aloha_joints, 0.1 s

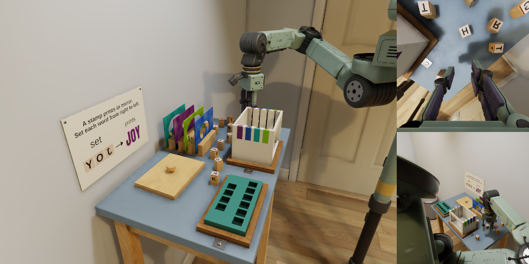R joints 38 108 -75 123 -67 92 27, 560 175 73, 0 0 -100, 87 -49 0, 34. Torso joints 553. Base. Camera 118 951 420, 60 -67 -44, -75 -66 -3
[0.666, 1.893, -1.313, 2.147, -1.162, 1.603, 0.472, 0.28, 0.553, 0.000, 0.000, 0.000]

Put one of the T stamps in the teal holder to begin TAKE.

[0.654, 1.886, -1.331, 2.079, -1.180, 1.619, 0.407, 0.28, 0.553, 0.000, 0.000, 0.000]
